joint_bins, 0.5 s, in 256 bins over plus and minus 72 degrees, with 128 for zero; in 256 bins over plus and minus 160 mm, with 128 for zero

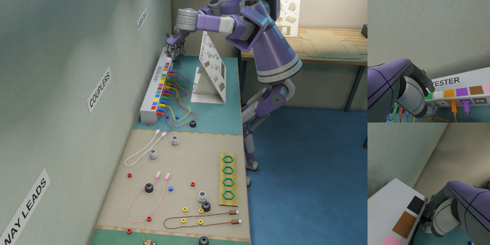R joints 107 10 -102 77 56 -99 140, 566 -60 54, 7 3 -100, 38 -93 0, 8, tips 12 35 124, 23 57 125, 5 59 125, -10 43 56. L joints 141 49 -122 131 62 -93 127, 454 222 178, 2 2 -100, -70 -71 -3, 20, tips 14 -29 125, 24 -65 125, 6 -64 125, -10 -40 66. Torso joints 425. Base. Camera -345 1706 966, 35 -71 -60, -90 -44 -1

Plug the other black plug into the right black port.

128 128 128 129 126 129 130 0 130 131 126 128 127 128 128 127 127 128 128 128 128 128 128 128 128 128 128 54 128 128 128 128 128 128 128 128 128 128 128 128 128 128 128 128
